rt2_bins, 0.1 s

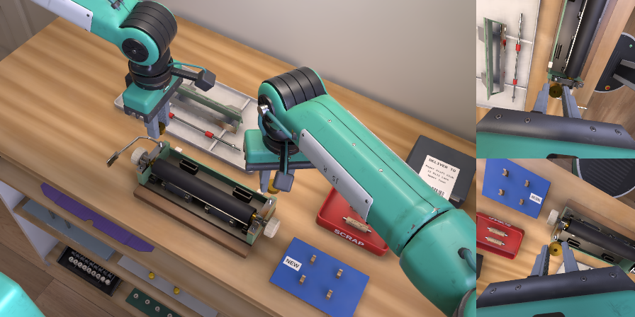R 530 -236 131, -1 0 -100, -59 81 1, 23. L 527 1 131, -1 0 -100, -100 -8 1, 23. Base. Camera 102 -382 812, 52 27 -81, 51 -86 5

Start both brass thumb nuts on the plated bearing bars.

0 128 128 122 128 128 139 255 128 128 122 128 128 124 255 128 128 128
